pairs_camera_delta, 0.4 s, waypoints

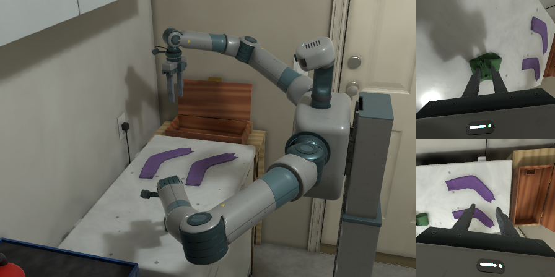R -139 -183 1952, 2 89 46, 46 -41 78, 62. L -115 277 1573, -1 48 88, -4 -87 48, 30. Base. Camera 1854, -2 -89 -45

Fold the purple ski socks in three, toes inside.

R: position x=-12 y=+23 z=-11 rotation rx=+0.0 ry=+0.0 rz=+0.1 | L: position x=-2 y=-29 z=-66 rotation rx=-16.0 ry=+0.5 rz=-0.7 grip=+25 | base forward=+0 left=+0 turn_left=+0.0
